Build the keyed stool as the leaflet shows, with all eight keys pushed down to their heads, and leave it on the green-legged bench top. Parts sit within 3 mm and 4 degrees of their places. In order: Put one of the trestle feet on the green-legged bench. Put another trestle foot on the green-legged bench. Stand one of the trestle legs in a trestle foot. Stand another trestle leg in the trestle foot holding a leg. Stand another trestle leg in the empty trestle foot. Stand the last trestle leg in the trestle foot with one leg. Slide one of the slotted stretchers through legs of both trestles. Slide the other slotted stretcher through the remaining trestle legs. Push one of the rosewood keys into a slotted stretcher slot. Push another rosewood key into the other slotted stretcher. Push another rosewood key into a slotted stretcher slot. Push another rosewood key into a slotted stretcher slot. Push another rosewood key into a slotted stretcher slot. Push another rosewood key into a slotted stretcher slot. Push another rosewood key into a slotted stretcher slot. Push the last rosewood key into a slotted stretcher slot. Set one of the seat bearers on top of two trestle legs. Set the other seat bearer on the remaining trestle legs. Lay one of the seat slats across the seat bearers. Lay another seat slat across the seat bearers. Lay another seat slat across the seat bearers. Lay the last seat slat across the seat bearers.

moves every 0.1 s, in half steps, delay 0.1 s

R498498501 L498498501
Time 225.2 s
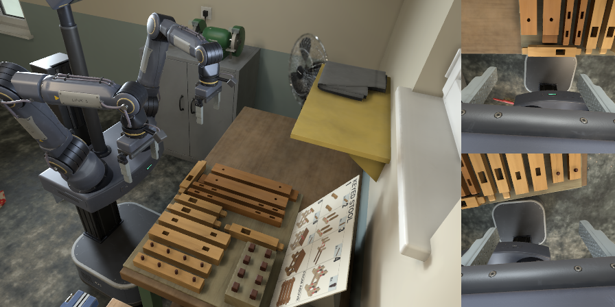C538 R446658427500600500455500411110e368598436 L491656502500600500454500411110e442597563

B501503500
B504511502
L500500503 B508522504
B513534505
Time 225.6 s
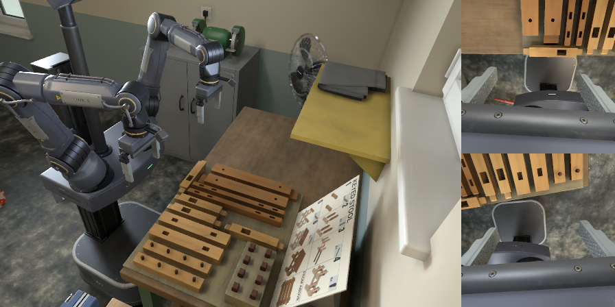C538 R449658430500600500455500411110e372598439 L493655505500600500455500411110e445597567

B516544507
B519552508
B521558509
B523562510
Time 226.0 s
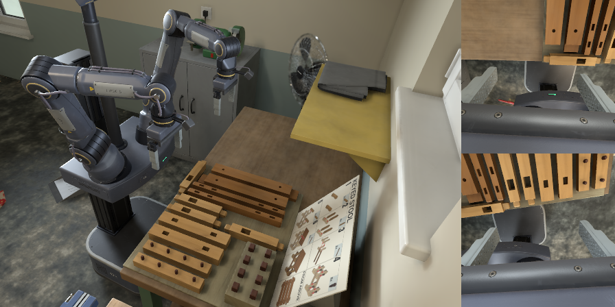C538 R467658447500600500457500410110e389598453 L510656523500600500457500410110e460597583

B524565511
B524565510
B522562510
B521558509
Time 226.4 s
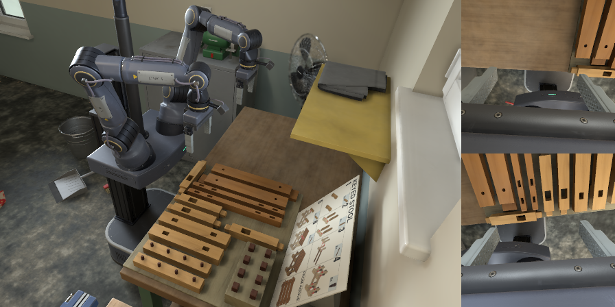C538 R487658466500600500459500409110e406598468 L528656543500600500459500409110e474597599

B519552508
B516544507
B512534506
B509523504
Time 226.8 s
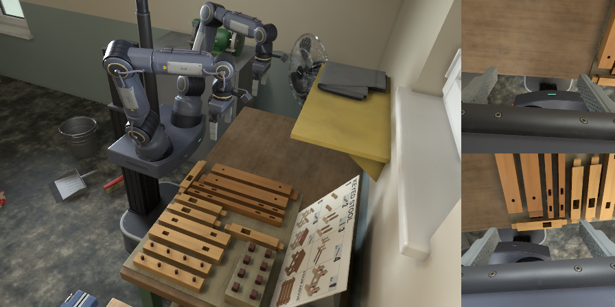C538 R504658484500600500461500408110e424598485 L543656561500600500461500408110e489597617

R495500497 B504511502
hold
hold
hold
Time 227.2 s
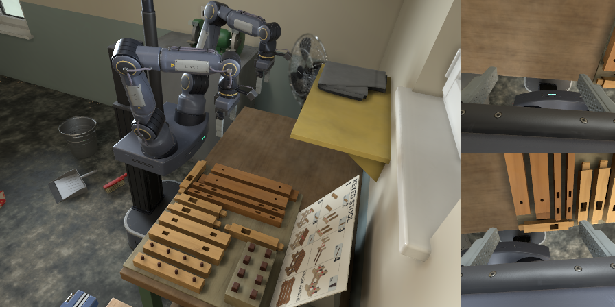C538 R507658487500600500462500408110e429598489 L546656565500600500462500408110e493597622

hold
hold
hold
hold
R486520476500500500460 L490494529495508494500
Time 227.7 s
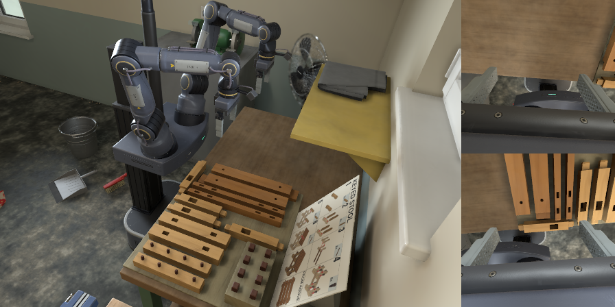C538 R507658487500600500462500408110e429598489 L546656565500600500462500408110e493597622

R473542447500500500460 L479488557490516490500
R463556428500500500460 L468482587485524484500
R463558419 L462480597483528483500
R465562415 L463480604482530481500
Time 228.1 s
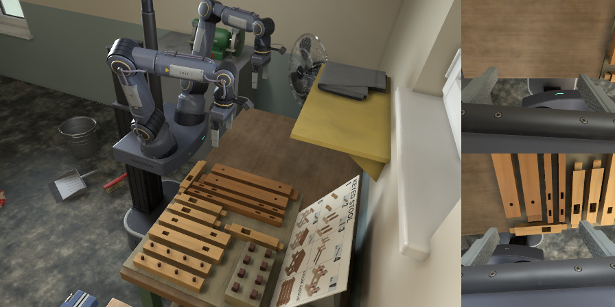C538 R502666476500600501462500408107e426599489 L542653577507599492451497413110e479598639

R465564415499500498460 L462480602481530482500
R466566419499500498468 L462480600481530482500
R465568421 L459480602482530481500
R466570419 L457478603482528481500
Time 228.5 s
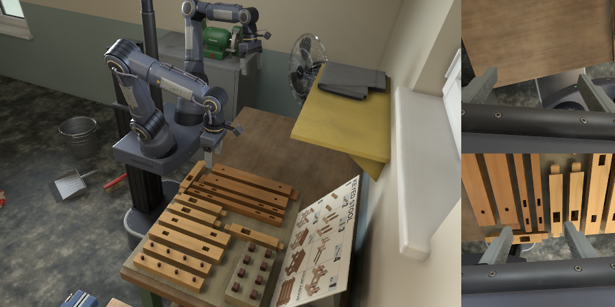C538 R496678461500600501462501408070e426599488 L535650595516596478435493425110e463604653

R467568424 L458478601483528483500e424570568
R466568422 L458478601483530483500e437576566
R466568422 L458480601483530483500
R466570419 L456478602483528483500
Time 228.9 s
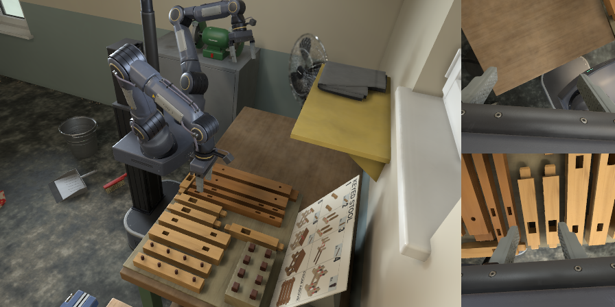C538 R489692445500600501462501408053e430601483 L527646616522590461420494441110e446618668

R469568423 L458478598483528483500
R474556436 L465482584486524486500
R480542452 L473486565488518489500
R489522473 L484492538493510495500
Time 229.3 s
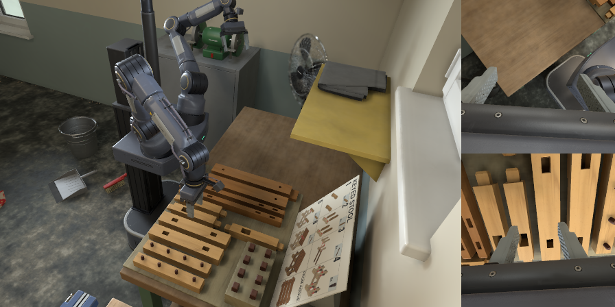C538 R483707428500600501462501408053e437607474 L518642637524580445409499459110e437636679

L493496513499504498500
hold
hold
hold
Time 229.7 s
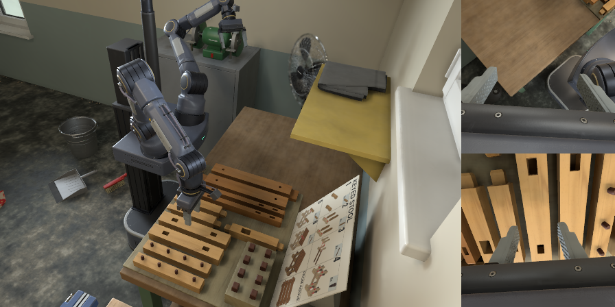C538 R482709426500600500462500408053e437607473 L517641640524579443407500462110e437637680

hold
L498498501
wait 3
R501524502
R503552500
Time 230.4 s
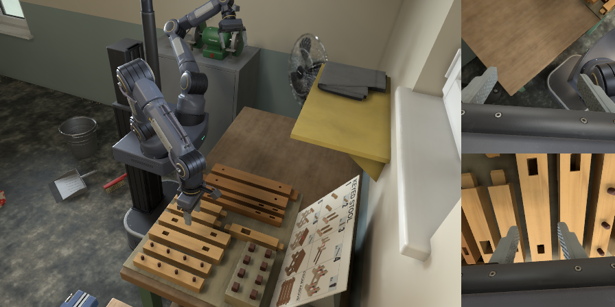C538 R482709426500600500462500408053e437607473 L517641640524579443408500462110e437637679

R503568500
R503568500
R500558500
R498548501
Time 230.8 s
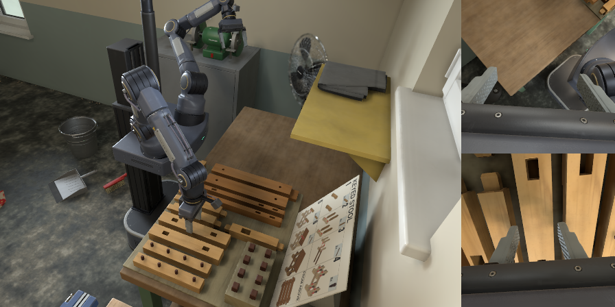C538 R483721426500600500462500408053e442611469 L517641640524579443408500462110e437637679

R498528501
R498512501
hold
R498498501500498500460
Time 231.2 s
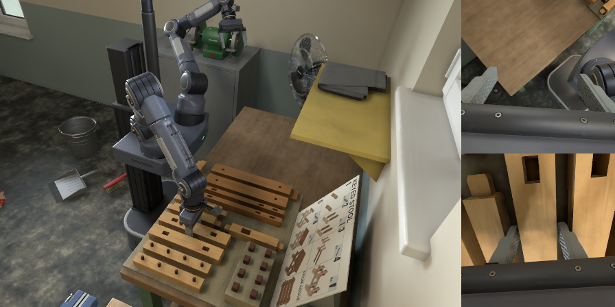C538 R483728426500600500462500408053e444614466 L517641640524579443408500462110e437637679

R500498500500498500460
R500498500500500500460
hold
R498500501500500500460
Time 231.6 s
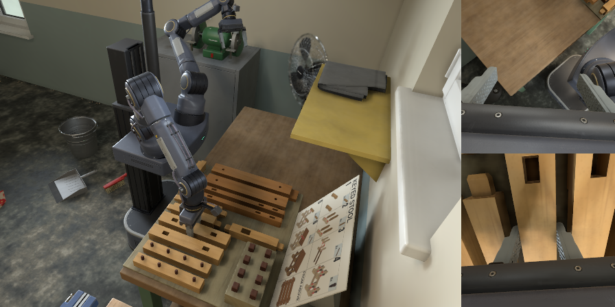C538 R483728426500600500462500407044e444614466 L517641640524579443408500462110e437637679

R498500501500500500490
R498500501500500500490
R498500501500500500490
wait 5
R500468500
R501438504
R515430532 L498498501
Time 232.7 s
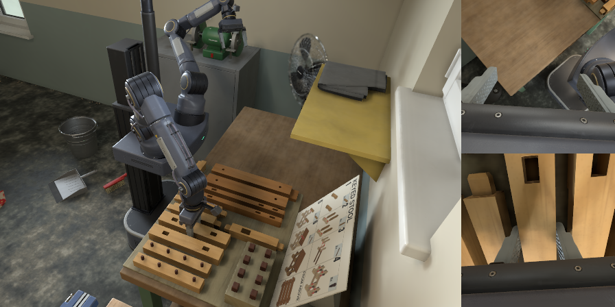C538 R483724426500600500462500407044e442611468 L517641640523579443408500462110e437637679

R527446563
R538470590
R544486603
R547496611
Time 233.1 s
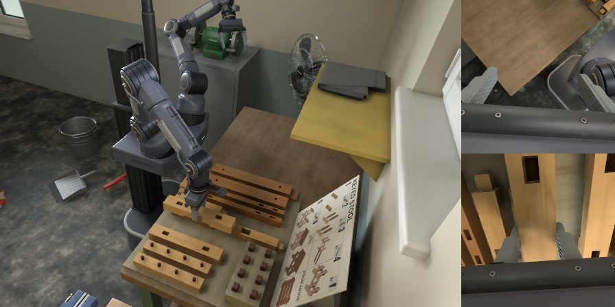C538 R487715437500600500462500407044e440607475 L517641640524579443408500462110e437637679

R549498612500500500500
R549498612
R546498609
R547498611
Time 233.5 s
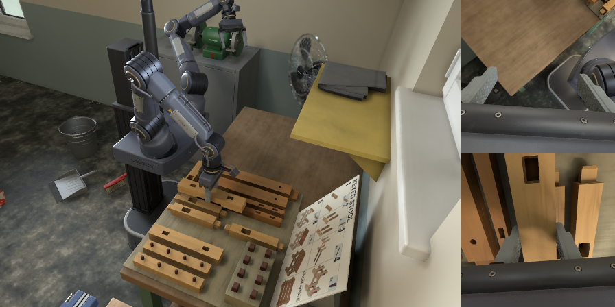C538 R497715460500600499462500408044e443604480 L517641640524579443408500462110e437637679

R548498608
R549498609
R547498611
R547498613
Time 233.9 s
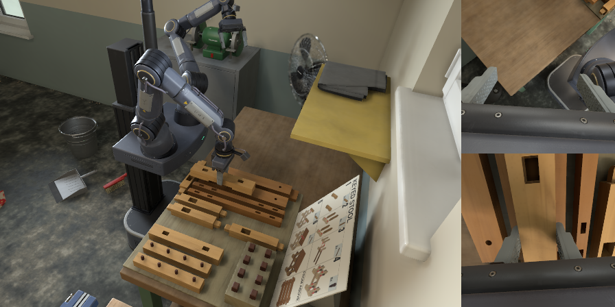C538 R507715482500600500462499408044e450603484 L517641640524579443408500462110e437637679

R546500609
R545502607
R548504608e560512534
R546504609
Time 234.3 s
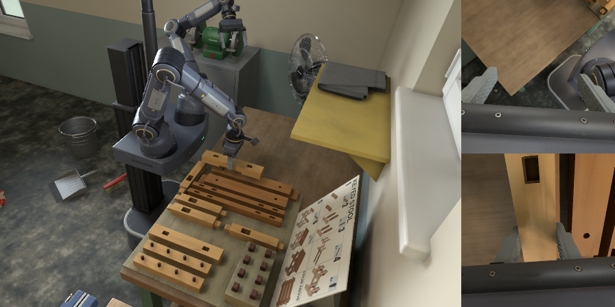C538 R517715505500600500462499408044e461604491 L517641640524579443408500462110e437637679

R547506606
R546508609
R547510606
R546510609
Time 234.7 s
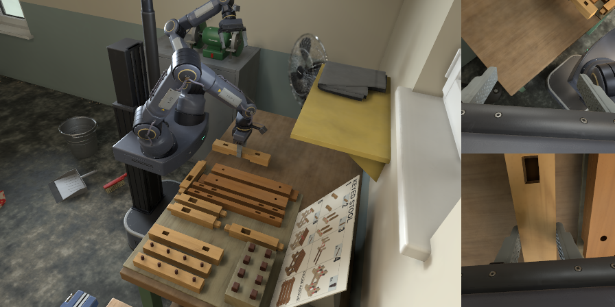C538 R528717530499600500462499408044e477609504 L517641640524579443408500462110e437636679

R547508611
R546508609
R546508609
R547508606
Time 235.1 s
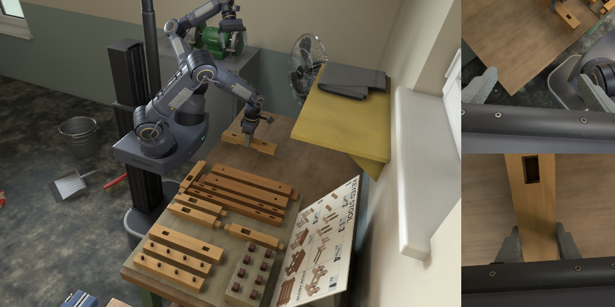C538 R537719550499600500462499408044e485614515 L517641640524579443408500462110e437636679

R547508606
R547508606
R544508603
R537506591
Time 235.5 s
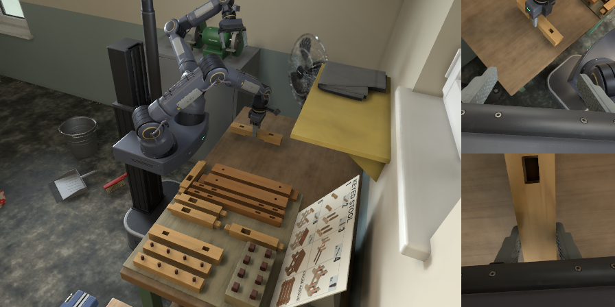C538 R549722575499600500462499407044e495627535 L517641640524579443408500462110e437636679

R527506566502502499500
R515502534
R503498510
hold
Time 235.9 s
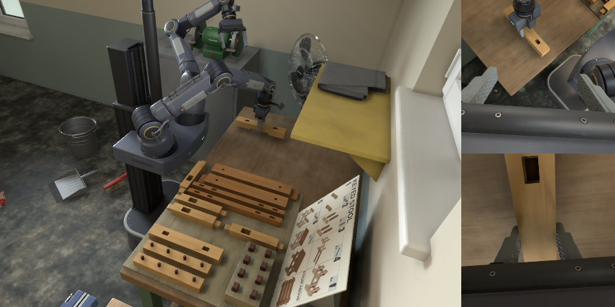C538 R554723586499600500461500408044e498633541 L517641640523579443408500462110e437636679

R499496498
hold
hold
hold
hold
